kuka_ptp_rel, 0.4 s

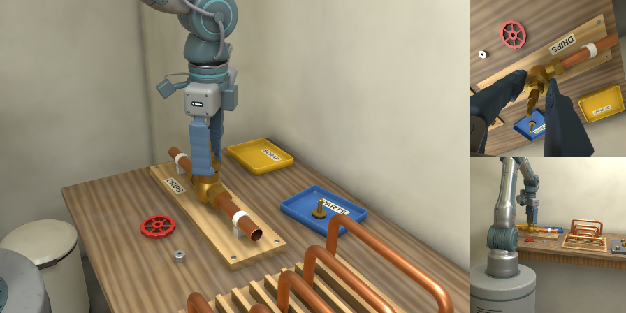R joints 4 9 112 0 58 40, 476 -31 91, 1 0 -100, 70 72 1, 37. Torso joints 38. Camera 164 -661 458, 44 77 -46, 87 -49 0

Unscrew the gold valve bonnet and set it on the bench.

PTP_REL {A1 -0.11, A2 -1.96, A3 2.43, A4 -0.08, A5 -0.40, A6 -50.07}
GRIP(0.0)
